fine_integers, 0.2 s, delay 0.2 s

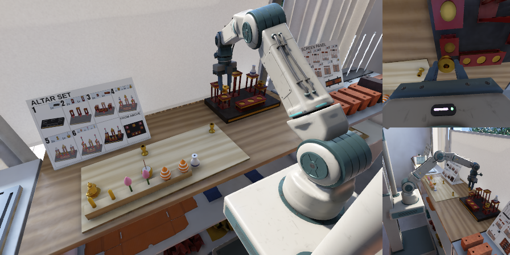R 662 -95 162, -11 0 -99, 1 -100 0, 39. Base. Camera -99 413 587, 74 -30 -60, -41 -91 -6
66172,-9460,16204,-31362,-105,1662,3927,0,0,0

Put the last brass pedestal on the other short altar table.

68165,-10845,13823,-31374,-121,1537,3591,0,1,2
